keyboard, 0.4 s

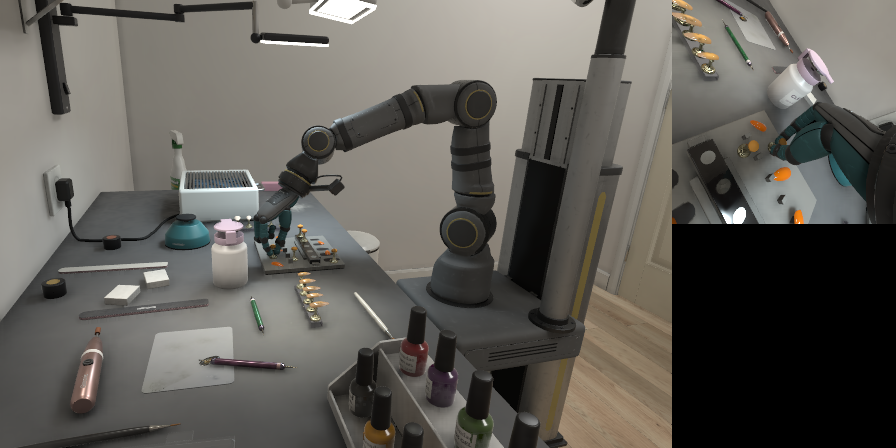R -106 316 792, 0 100 0, -80 0 -60, 0, tips 13 33 104, 14 47 105, 5 37 59. Base. Camera 1093, 1 31 95, 100 -4 0

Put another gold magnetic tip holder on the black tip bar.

> d9 r14 w2 e1
